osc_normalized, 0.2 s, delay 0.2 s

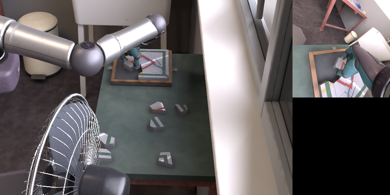R 554 140 41, 1 3 -100, -51 86 2, 24, tips 15 20 124, 15 73 125, 6 45 63, -10 43 56, -22 42 51. Base. Camera 235 -1382 1052, 20 77 -60, 97 -24 1

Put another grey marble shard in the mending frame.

[0.010, 0.005, -0.009, 0.000, 0.000, 0.000, 0.81, 0.000, 0.000, 0.000, 0.000, 0.000, 0.000, 0.000, 0.000, 0.000, 0.000, 0.000, 0.000, 0.000, 0.000, 0.000, 0.000, 0.000, 0.000]
